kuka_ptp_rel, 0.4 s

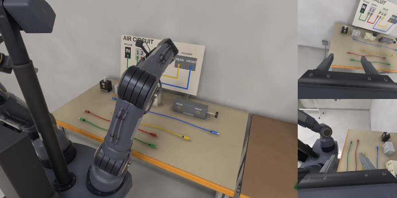R joints -7 2 1 91 31 93 87, 340 -98 334, -17 76 -62, 97 24 2, 69. L joints 48 -48 -15 109 29 87 120, 183 352 342, 76 -15 -63, -3 -98 20, 81. Torso joints 503. Base. Camera -334 -563 728, 75 40 -53, 47 -89 -1

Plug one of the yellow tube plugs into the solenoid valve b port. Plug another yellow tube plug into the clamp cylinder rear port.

R: PTP_REL {A1 0.50, A2 0.79, A3 -0.78, A4 -0.01, A5 -10.25, A6 -1.24, A7 0.13}
R: GRIP(28.4)
L: PTP_REL {A1 -0.21, A2 0.07, A3 12.43, A4 5.83, A5 -3.48, A6 -4.58, A7 -4.12}
L: GRIP(28.0)
